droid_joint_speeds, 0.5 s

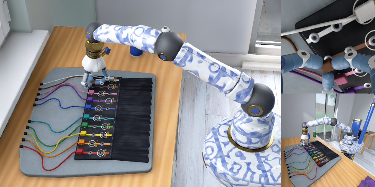R joints 24 59 -24 51 25 68 -155, 603 -352 39, 11 -2 -99, -35 93 -6, 18, tips 0 -17 132, 12 7 131, -16 9 133. Torso joints 520. Camera 545 1085 1245, -7 -75 -66, -99 11 -2

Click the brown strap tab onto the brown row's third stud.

[-0.07, -0.33, -0.05, 0.67, 0.03, -0.29, -0.21, 0.98, 0.000, 0.002, -0.002, -0.002, 0.000, -0.001, 0.002, -0.001, -0.003, -0.001]
